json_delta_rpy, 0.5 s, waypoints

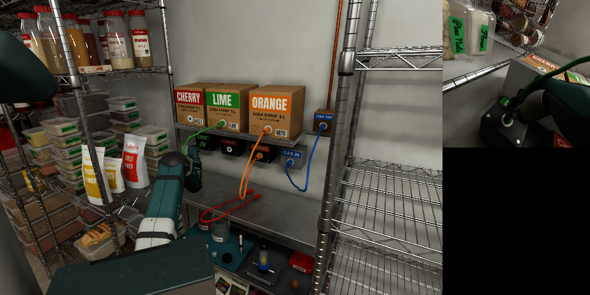R 799 -256 1040, 89 -45 -2, 9 15 98, 0, tips 17 38 124, 23 47 124, 7 56 126. Base. Camera -401 -64 1513, 90 -24 -37, -28 -96 -4

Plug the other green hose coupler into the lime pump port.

{"arm": {"position": {"x": -4.3, "y": 3.8, "z": -0.4}, "grip": 0.35, "thumb": {"thumb_x": -2.1, "thumb_y": -17.1, "thumb_z": 0.0}, "index": {"index_x": 1.0, "index_y": 23.4, "index_z": 0.4}, "middle": {"middle_x": -1.2, "middle_y": 14.5, "middle_z": -0.4}}, "base": {"forward": 0.3, "left": 0.0, "turn_left": -0.1}}
